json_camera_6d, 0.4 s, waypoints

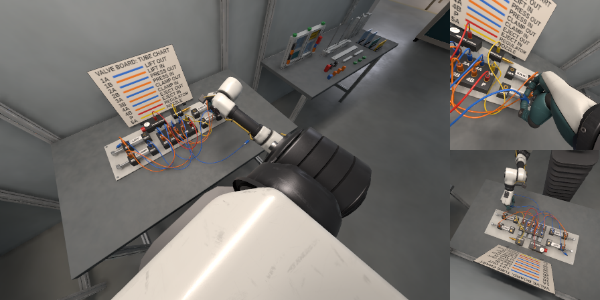R -61 -190 751, -11 53 84, -44 -78 44, 3, tips 17 33 107, 18 58 109, 7 45 63, -11 43 56, -22 42 51. Base. Head -45 60. Camera 695, 0 -50 -87
{"arm": {"position": [-0.061, -0.190, 0.751], "rotation": [-0.890, 0.324, -0.320, -0.442, -0.784, 0.435], "gripper": 0.003, "thumb": [0.017, 0.033, 0.107], "index": [0.018, 0.058, 0.109], "middle": [0.007, 0.045, 0.063], "ring": [-0.011, 0.043, 0.056], "little": [-0.022, 0.042, 0.051]}, "base": [0.000, 0.000, 0.000], "head": [-0.784, 1.047]}

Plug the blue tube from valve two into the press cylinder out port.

{"arm": {"position": [-0.009, -0.156, 0.759], "rotation": [-0.872, 0.488, -0.043, -0.456, -0.776, 0.436], "gripper": 0.001, "thumb": [0.018, 0.045, 0.101], "index": [0.020, 0.047, 0.103], "middle": [0.007, 0.045, 0.063], "ring": [-0.011, 0.043, 0.055], "little": [-0.022, 0.042, 0.051]}, "base": [0.000, 0.000, 0.001], "head": [-0.783, 1.047]}
